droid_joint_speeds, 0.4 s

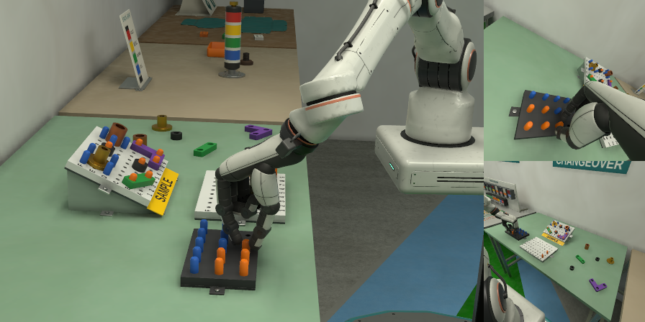R joints -60 52 63 -64 87 83, 529 540 50, -1 -1 -100, 83 -56 0, 3, tips 22 49 176, 22 85 178, 9 61 106, -14 57 94, -30 55 84. Torso joints 470. Camera 595 1799 591, -4 -95 -31, -100 3 3

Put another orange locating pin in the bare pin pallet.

[0.00, 0.01, 0.01, 0.00, -0.02, 0.02, 1.00, 0.000, 0.006, -0.002, 0.000, -0.005, 0.000, 0.000, 0.000, -0.003, 0.000, 0.000, 0.000, 0.000, 0.000, 0.000, 0.000]
